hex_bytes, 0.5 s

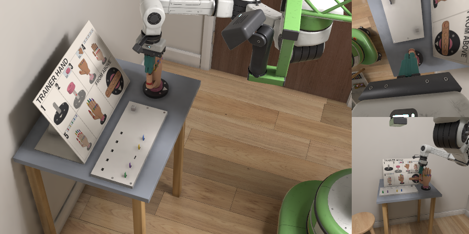R -56 1465 1473, -5 98 -16, -95 0 33, 1. Base. Camera 1641, 2 76 65, 100 -3 0

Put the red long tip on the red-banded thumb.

800800800800800800D8D800800800
